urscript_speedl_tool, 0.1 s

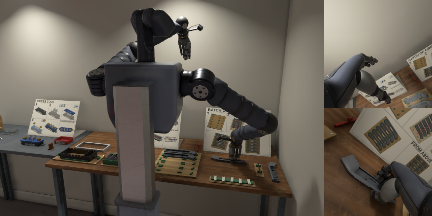R 412 690 1379, 0 100 0, 22 0 98, 33, tips 15 22 124, 21 70 125, 4 70 125, -13 68 122, -27 69 109. L 153 88 1554, 0 100 0, -25 0 -97, 96, tips 15 12 123, 21 -106 124, 4 -106 125, -13 -107 122, -28 -104 102. Base. Camera 705, 0 25 97, 100 2 0

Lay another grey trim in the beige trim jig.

speedl(in_tool([0.001, 0.000, -0.071, 0.00, 0.00, 0.00]), a=5) # right
rq_move(210) # right
set_thumb([0.004, 0.015, 0.004]) # right
set_index([0.000, -0.015, 0.006]) # right
set_middle([0.000, -0.011, 0.005]) # right
set_ring([0.009, -0.013, -0.001]) # right
set_little([0.000, 0.000, 0.000]) # right
speedl(in_tool([0.000, 0.000, 0.000, 0.00, 0.00, 0.00]), a=5) # left
rq_move(0) # left
set_thumb([0.000, 0.000, 0.000]) # left
set_index([0.000, 0.000, 0.000]) # left
set_middle([0.000, 0.000, 0.000]) # left
set_ring([0.000, 0.000, 0.000]) # left
set_little([0.000, 0.000, 0.000]) # left
set_base([0.000, 0.000, 0.00])
